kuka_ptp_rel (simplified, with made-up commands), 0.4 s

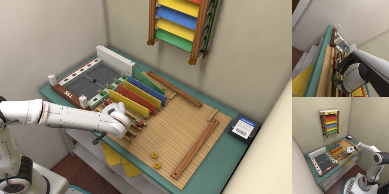R joints 49 1 120 32 77 -157, 479 -218 78, 33 -8 -94, 58 81 13, 27, tips 21 42 177, 33 90 178, 9 91 178, -14 57 94, -31 55 84. Torso joints 347. Base. Camera -129 -638 1034, 64 28 -72, 42 -91 2

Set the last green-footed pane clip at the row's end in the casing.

PTP_REL {A1 0.00, A2 0.12, A3 0.00, A4 0.07, A5 -0.10, A6 -0.07}
GRIP(15.7)
SET_thumb({thumb_x 0.2, thumb_y 7.2, thumb_z 0.4})
SET_index({index_x 0.0, index_y -8.0, index_z 0.0})
SET_middle({middle_x 0.0, middle_y -8.1, middle_z 0.0})
